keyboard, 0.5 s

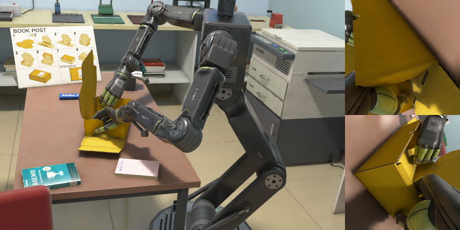R -228 731 1683, -47 88 -3, 0 -3 -100, 12, tips 14 37 122, 21 64 125, 5 63 125, -13 62 121, -28 61 109. L -243 742 1467, -79 60 -10, 7 -6 -100, 0, tips 15 -45 122, 16 -57 125, 5 -55 124, -13 -51 121, -28 -54 109. Base. Camera 762, 3 40 91, 100 -8 0

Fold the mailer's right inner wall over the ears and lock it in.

R> r3 s8 x12 thumb -5 -23 11 index 1 17 7 middle 0 10 5 ring 0 1 1 little 0 -1 0
